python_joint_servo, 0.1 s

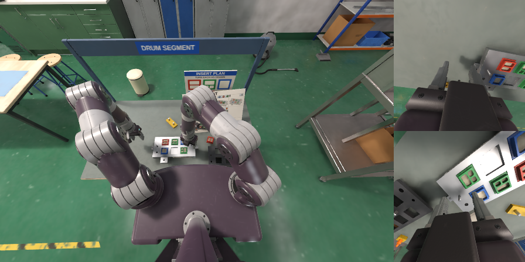R joints -38 48 25 96 2 11 -120, 349 40 87, 0 0 -100, 41 91 0, 60. L joints 29 44 29 90 0 17 -29, 396 379 108, 0 0 -100, 0 -100 0, 50. Torso joints 889. Base. Camera 8 1 887, 48 -1 -87, -2 -100 0
right.servo_j([-0.665, 0.846, 0.434, 1.671, 0.033, 0.190, -2.090])
right.gripper.move(0.060)
left.servo_j([0.514, 0.765, 0.502, 1.578, -0.001, 0.296, -0.513])
left.gripper.move(0.050)
torso.move(0.889)
base.move(0.000, 0.000, 0.000)

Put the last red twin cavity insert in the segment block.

right.servo_j([-0.540, 0.833, 0.444, 1.691, -0.004, 0.178, -1.753])
left.servo_j([0.514, 0.764, 0.503, 1.579, -0.006, 0.294, -0.508])
